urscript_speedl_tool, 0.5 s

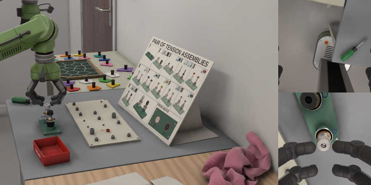R -292 522 1392, -1 100 7, -100 0 -10, 20, tips 18 -18 131, 18 18 131, -18 18 130, -18 -18 130. L -401 386 1689, -1 100 0, 48 0 -88, 126, tips 18 74 147, 18 -74 147, -18 -74 147, -18 74 147. Base. Camera 587, 1 32 95, 100 -2 0

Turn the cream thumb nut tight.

speedl(in_tool([0.000, 0.000, 0.000, 0.00, 0.00, 0.00]), a=5) # right
rq_move(237) # right
set_thumb([0.000, 0.006, -0.001]) # right
set_index([0.000, -0.015, -0.001]) # right
set_middle([0.000, -0.016, 0.000]) # right
set_ring([0.000, 0.016, 0.000]) # right
speedl(in_tool([0.000, 0.000, 0.000, 0.00, 0.00, 0.00]), a=5) # left
rq_move(0) # left
set_thumb([0.000, 0.000, 0.000]) # left
set_index([0.000, 0.000, 0.000]) # left
set_middle([0.000, 0.000, 0.000]) # left
set_ring([0.000, 0.000, 0.000]) # left
set_base([0.000, 0.000, 0.000])
